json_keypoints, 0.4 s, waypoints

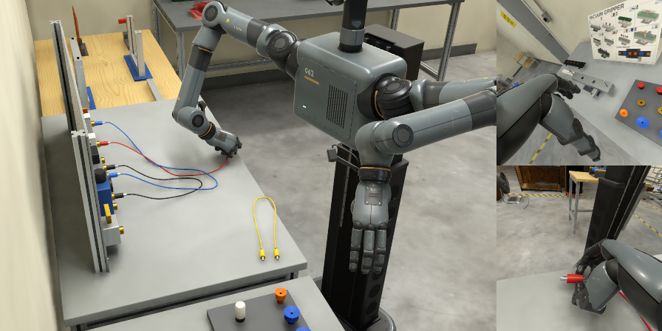R 169 -408 19, -32 -36 -88, -65 76 -8, 1, tips 16 32 107, 25 56 108, 6 44 71, -13 40 62. L 441 435 303, 0 0 -100, -71 -71 0, 96, tips 17 13 122, 29 -106 123, 6 -107 125, -18 -107 121. Base. Camera 1175 1002 1075, -52 -66 -54, -80 61 2
{"right": {"points": [206.4, -365.1, 124.1, 175.5, -416.4, 19.6, 161.7, -400.2, 17.9], "thumb": [15.7, 31.8, 107.4], "index": [24.7, 55.8, 108.3], "middle": [5.6, 43.6, 70.5], "ring": [-13.2, 40.0, 62.2]}, "left": {"points": [441.3, 434.7, 423.2, 399.8, 393.7, 303.4, 481.9, 475.7, 303.1], "thumb": [16.9, 12.6, 122.0], "index": [29.1, -106.0, 123.5], "middle": [5.6, -106.9, 124.6], "ring": [-18.0, -107.0, 121.0]}, "base": [0.0, 0.0, 0.000]}

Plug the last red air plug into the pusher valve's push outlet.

{"right": {"points": [206.2, -365.5, 145.4, 174.7, -416.2, 40.9, 161.7, -401.1, 39.3], "thumb": [18.5, 38.0, 104.9], "index": [24.8, 49.8, 105.0], "middle": [5.6, 43.6, 66.2], "ring": [-13.2, 40.5, 58.3]}, "left": {"points": [441.2, 434.7, 423.1, 399.8, 393.7, 303.3, 481.8, 475.7, 303.0]}, "base": [-0.1, 0.0, 0.000]}
